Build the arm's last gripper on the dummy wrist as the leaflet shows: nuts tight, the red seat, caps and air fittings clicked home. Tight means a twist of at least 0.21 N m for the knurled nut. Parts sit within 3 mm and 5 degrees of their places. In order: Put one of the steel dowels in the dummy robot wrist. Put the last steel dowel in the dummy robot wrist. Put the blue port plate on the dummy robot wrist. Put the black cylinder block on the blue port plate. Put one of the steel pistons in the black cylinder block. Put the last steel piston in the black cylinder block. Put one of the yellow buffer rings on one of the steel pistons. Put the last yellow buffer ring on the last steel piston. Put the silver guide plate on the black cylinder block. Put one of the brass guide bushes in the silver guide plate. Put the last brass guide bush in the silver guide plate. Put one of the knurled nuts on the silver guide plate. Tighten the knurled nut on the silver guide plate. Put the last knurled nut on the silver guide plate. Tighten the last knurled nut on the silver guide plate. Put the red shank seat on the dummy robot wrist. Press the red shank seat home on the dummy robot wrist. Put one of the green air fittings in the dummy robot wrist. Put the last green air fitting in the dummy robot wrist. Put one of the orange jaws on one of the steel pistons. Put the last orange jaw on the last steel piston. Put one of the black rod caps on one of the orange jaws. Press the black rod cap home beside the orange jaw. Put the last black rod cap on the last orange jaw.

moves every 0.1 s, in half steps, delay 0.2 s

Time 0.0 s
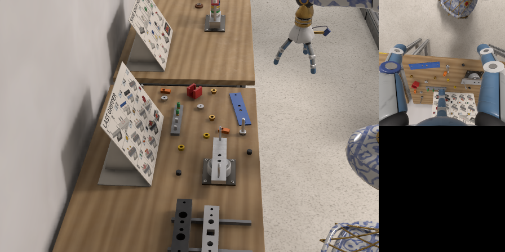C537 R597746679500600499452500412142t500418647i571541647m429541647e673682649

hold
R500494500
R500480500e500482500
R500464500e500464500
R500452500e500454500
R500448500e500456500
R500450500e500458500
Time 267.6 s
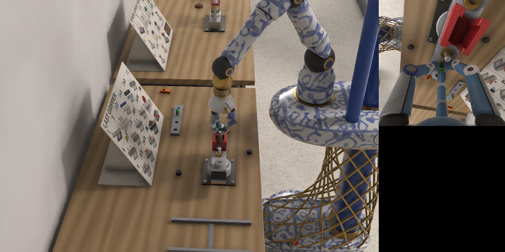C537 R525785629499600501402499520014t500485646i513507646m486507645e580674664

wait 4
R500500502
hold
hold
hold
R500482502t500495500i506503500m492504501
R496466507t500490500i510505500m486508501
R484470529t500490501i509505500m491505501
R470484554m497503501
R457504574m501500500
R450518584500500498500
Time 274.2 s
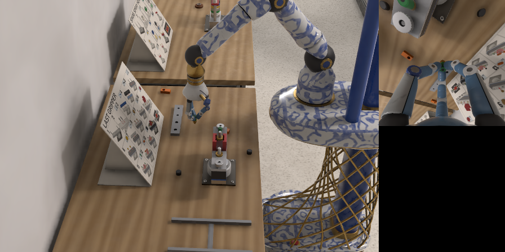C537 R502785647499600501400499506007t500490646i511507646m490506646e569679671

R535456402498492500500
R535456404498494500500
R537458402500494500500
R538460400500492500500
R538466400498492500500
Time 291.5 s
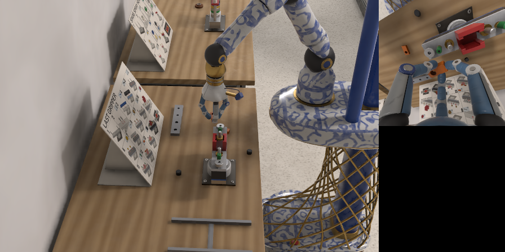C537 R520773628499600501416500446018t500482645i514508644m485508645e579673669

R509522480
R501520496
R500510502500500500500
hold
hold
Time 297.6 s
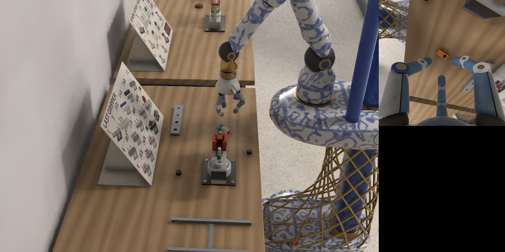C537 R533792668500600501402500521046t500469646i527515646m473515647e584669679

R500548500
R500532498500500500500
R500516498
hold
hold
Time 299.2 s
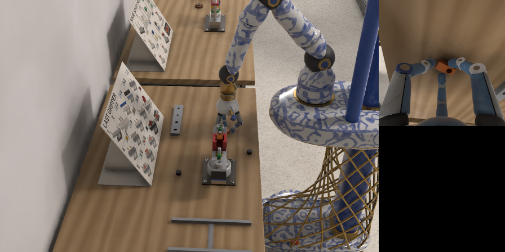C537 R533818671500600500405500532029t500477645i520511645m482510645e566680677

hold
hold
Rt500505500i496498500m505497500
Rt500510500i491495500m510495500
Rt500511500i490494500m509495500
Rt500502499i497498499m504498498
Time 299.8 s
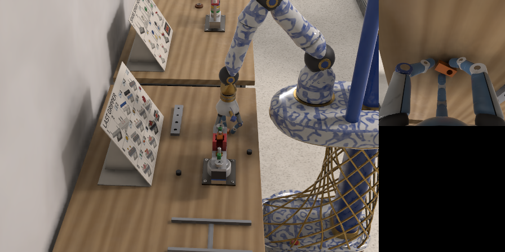C537 R533819672499600500405499532034t500475646i522513646m479512647e565681677

Rt500503497i494497496m506496496
Rt500506496i490494494m511494493
Rt500504498i494497497m507497497
hold
hold
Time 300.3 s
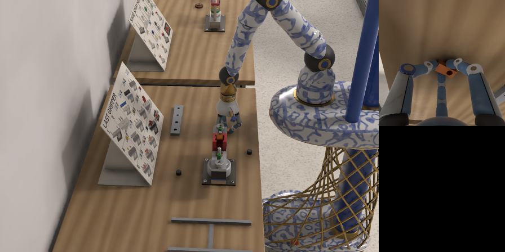C537 R533819672499600500405499532020t500482645i517509646m485508646e565681677

R500480500
R500458500m506497497
R502436500
R500422498500496500500
R500408494500476498500t500504498i492497496m508496496
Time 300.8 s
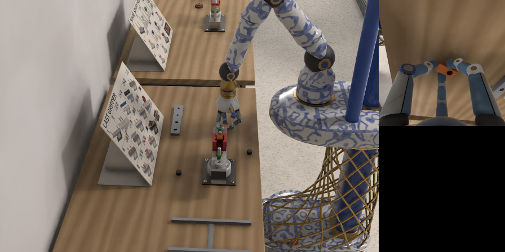C537 R533813672499600500405499532020t500482645i517509646m485508646e568678677

R497400487500454498500t500505498i491496496m509496496
R495402472500442498500t500506497i490496495m509496495
R493410455500436500500t500506498
R489424431500432500500
R487440414500432498500i491496496
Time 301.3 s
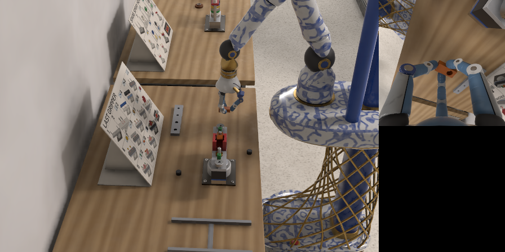C537 R533788667499600500400499498020t500482645i516509645m485508645e587668681

R485460403500434498500m510496496
R484472399500434500500
R483478397500434500500
R483482395500434500500
R483482395498434500500
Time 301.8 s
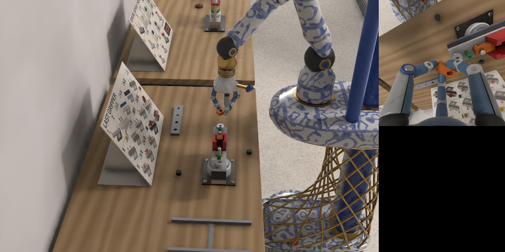C537 R529776643500600500420500440020t500483645i516509645m485508646e589667677

R485482397498434500500
R484486399500436500500
R485492403500440500500
R487504420498448501500
R492514442498460501500
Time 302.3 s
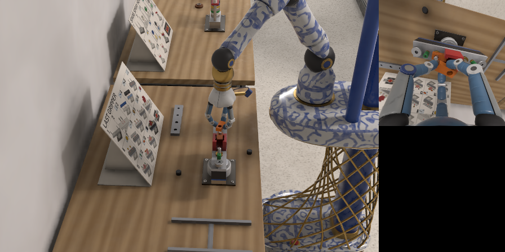C537 R525771615501600501469501405020t500483645i516509645m485508646e578674669

R496522468498476501500
R499526487
R500516500
R500504502500500500500
hold
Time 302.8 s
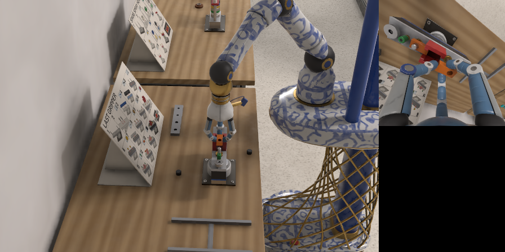C537 R523776605500600500494500400020t500483645i516509645m485508646e571680662

hold
R502500500
hold
hold
hold
R500502500
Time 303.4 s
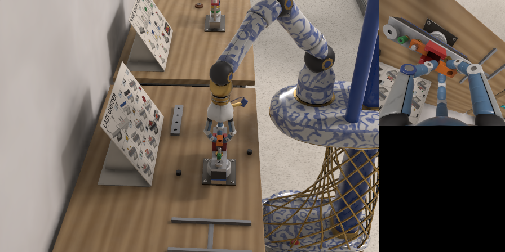C537 R523777605500600500494500400020t500483645i516509645m485508646e571680662

R500506500497498497500
R500508500
R500510500499498498500
R500510500
R500510500
R502510500
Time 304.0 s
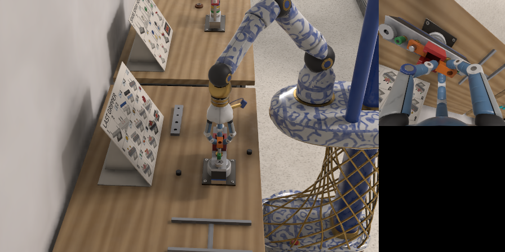C537 R523779605502600498495498400020t500483645i516509645m485508646e570681662

R502512500
R500498500t500504498i492497497m512496494
hold
hold
Ri490498496m511495495
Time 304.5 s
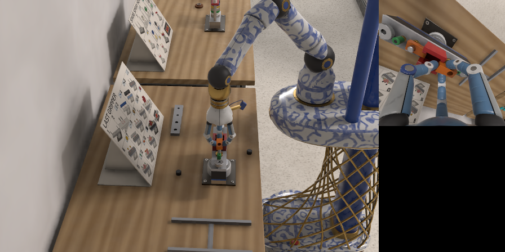C537 R523780605502600498495498400019t500483645i516509645m484509646e569682662

hold
hold
R502500500
R504498501494502507500
R505496503490504514500
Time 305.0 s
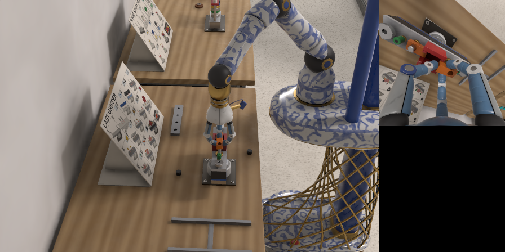C537 R523780605502600498495498400019t500483645i516509645m485509646e569681662

R505498503491504512500
R503504503
R502510500
R502510500m511495494
R502510500
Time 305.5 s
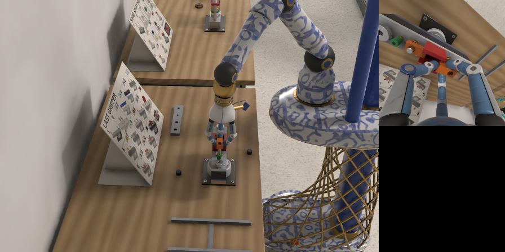C537 R523780605495600493493492401019t500483645i516509645m484509646e573678664

R502510500i490498496
R502512499
R502512499
R502510500m512494494
R502510500t500503499
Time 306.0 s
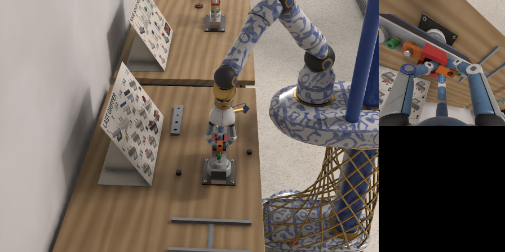C537 R524783605495600493493492401019t500483645i516509645m484509646e572679664

R502510500
R502510500
R502510500i490499496
R502510500
hold
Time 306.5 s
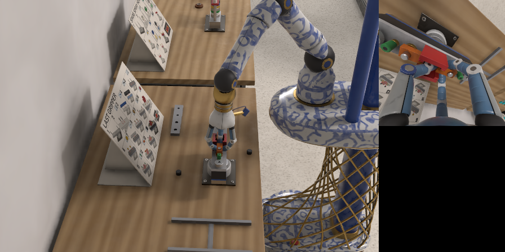C537 R524786605495600493493493401019t500483645i515509645m484509646e571680663

R500498500
hold
hold
R502500500
hold
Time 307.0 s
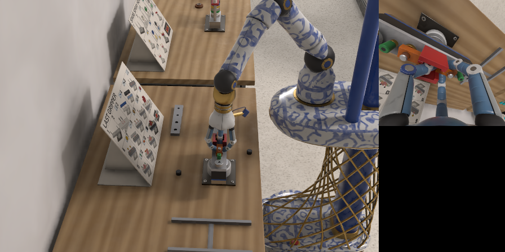C537 R523787605495600493493493401019t500483645i515509645m484509646e570680663

hold
Ri491499496m512495494
Rt500501499i496499498m506498497
Rt500499500i500500501m500500501
Ri501501500m499500500
Rt500498500i501501500m499501500
Rt500497500i502501499m499501499
Rm499501499
Rt500497501i501501500
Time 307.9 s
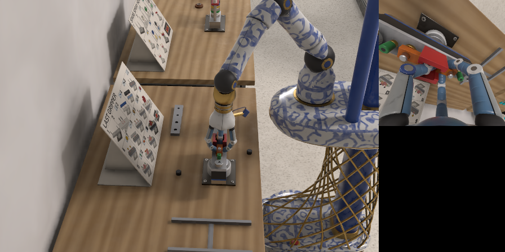C537 R524787605495600493493493400022t500482645i517510646m482510646e570680663

hold
hold
Rt500498501
hold
Rt500497501
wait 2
R501480502t500493501i503501500m497502500
R503458505500502500500t500488502i506503501m494504501
R511438513500508498500t500489501i506503501
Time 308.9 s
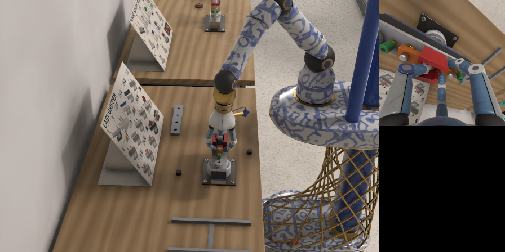C537 R524786605495600493493493400027t500479645i518511645m481511645e570680663

R523436524502514499500t500496501
R544452546503520497500t500501500
R561476567503524495500i502501500m499501500
R569498579503526495500
R570516580503526495500
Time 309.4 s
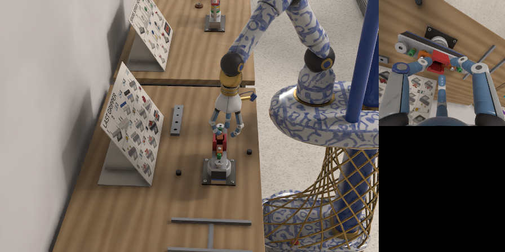C537 R531773612496600495482494402042t500470647i524514646m475514646e580673668

R571532576503526495500
R567546571503526495500
R555566561503526495500
R542582548505526495500
R526592529505524497500
